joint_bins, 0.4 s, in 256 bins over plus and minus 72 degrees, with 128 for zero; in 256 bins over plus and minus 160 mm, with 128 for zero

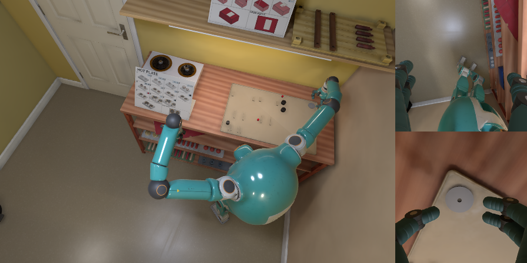R joints 77 98 -120 42 -39 69 -39, 260 -791 924, -1 -1 -100, -97 24 1, 56, tips 0 -37 135, 12 36 136, -12 36 136. L joints 111 91 -70 109 -61 107 -14, 360 320 1193, 0 0 -100, 47 -88 0, 126, tips 0 75 145, 12 -74 147, -12 -74 147. Torso joints 483. Base. Camera -122 515 2313, 38 -26 -89, -51 -86 3

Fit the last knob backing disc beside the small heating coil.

118 123 130 128 135 121 117 85 128 135 126 128 123 127 128 123 127 128 128 128 128 128 128 128 255 128 128 128 128 128 128 128 128 128 128 128 128 128
